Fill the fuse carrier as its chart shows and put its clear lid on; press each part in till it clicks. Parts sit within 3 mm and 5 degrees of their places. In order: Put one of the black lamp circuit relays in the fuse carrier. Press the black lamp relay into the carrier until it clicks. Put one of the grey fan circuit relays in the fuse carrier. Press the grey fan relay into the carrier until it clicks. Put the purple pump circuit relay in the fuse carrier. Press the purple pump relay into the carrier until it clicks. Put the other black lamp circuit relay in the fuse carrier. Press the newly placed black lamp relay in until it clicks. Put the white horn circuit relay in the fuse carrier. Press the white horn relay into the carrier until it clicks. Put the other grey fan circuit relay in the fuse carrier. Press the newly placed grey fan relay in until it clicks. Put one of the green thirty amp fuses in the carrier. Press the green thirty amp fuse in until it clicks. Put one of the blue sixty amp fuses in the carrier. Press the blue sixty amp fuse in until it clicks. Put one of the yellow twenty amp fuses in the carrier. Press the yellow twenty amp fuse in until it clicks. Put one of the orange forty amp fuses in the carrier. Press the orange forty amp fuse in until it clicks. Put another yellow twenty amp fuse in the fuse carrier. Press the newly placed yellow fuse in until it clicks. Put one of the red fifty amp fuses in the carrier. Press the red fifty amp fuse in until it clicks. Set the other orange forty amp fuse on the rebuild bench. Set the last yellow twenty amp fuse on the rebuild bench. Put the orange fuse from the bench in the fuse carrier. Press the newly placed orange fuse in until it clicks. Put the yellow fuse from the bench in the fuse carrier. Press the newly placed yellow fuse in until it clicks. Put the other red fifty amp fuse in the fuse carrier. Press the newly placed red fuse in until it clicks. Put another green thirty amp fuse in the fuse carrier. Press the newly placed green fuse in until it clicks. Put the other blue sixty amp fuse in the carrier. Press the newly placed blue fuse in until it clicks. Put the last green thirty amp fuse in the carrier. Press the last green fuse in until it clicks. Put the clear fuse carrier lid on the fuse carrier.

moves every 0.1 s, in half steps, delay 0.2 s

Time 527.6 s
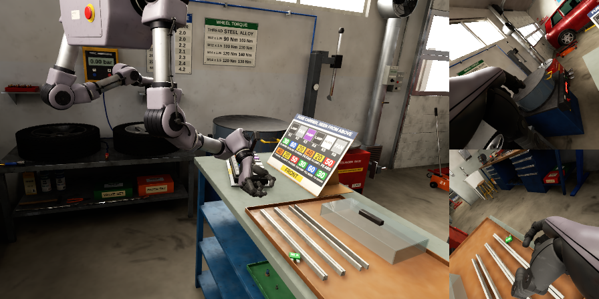C517 R542596456579550465445532423024t515520608i523573610m505543574r489540566l473537559e462541446 L416548614523588542438546437096t515512623i526395624m505394625r484394622l460398603e348537513

R538520458519528505500t500491506i501509506
R541524452522532509500t500489511i501510511
R543524447524536511500t500489513i501510513
R545522445526538510500t500490510i501509509
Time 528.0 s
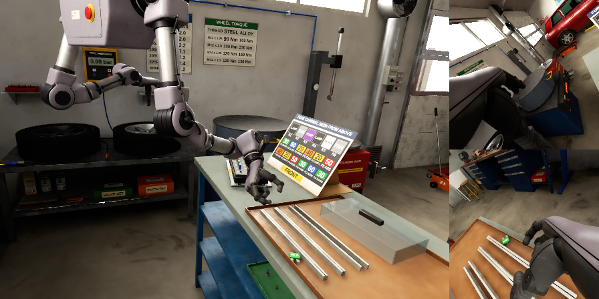C517 R547599450572556459434537435034t515513612i524581614m505543574r489540566l473537559e469540444 L416548614523588542438546437096t515512623i526395624m505394625r484394622l460398603e348537513

R544518443526538510500t500493505i501507504
R542516443526540510500
R541514446528542510500t500498500
R538512444530542510500
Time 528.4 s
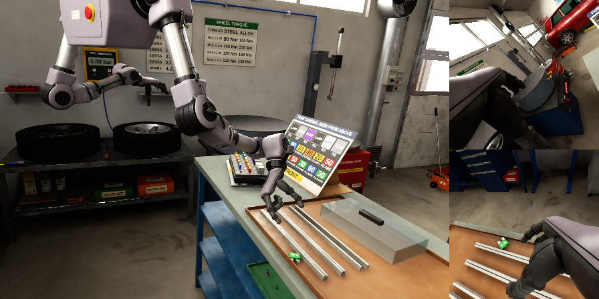C517 R556604438556568452417541461052t515501624i525592625m505543574r489540566l473537559e485535437 L416548614523588542438546437096t515512623i526395624m505394625r484394622l460398603e348537513

R534506444529540508500
R527502450527538506500
R522502458525534504500
R519500465523530503500
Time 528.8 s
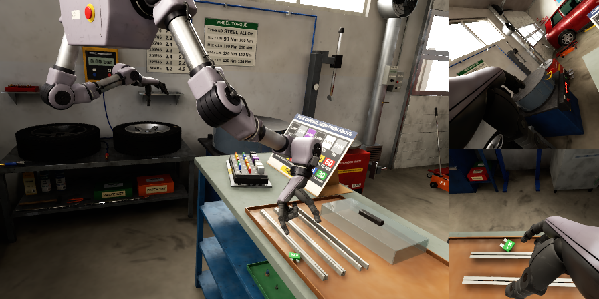C517 R563606427538579453409540495054t515500624i525593625m505543574r489540566l473537559e500526430 L416548614523588542438546437096t515512623i526395624m505394625r484394622l460398603e348537513

R511500478514518502500
hold
hold
hold
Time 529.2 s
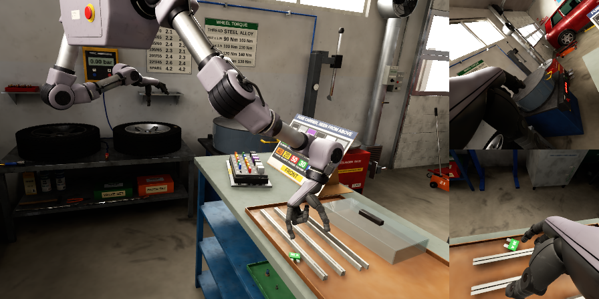C517 R566607421528586457409538516054t515500624i525593625m505543574r489540566l473537559e507518426 L416548614523588542438546437096t515512623i526395624m505394625r484394622l460398603e348537513

R500522498
R498542498500500498500
R496546503
R498536502
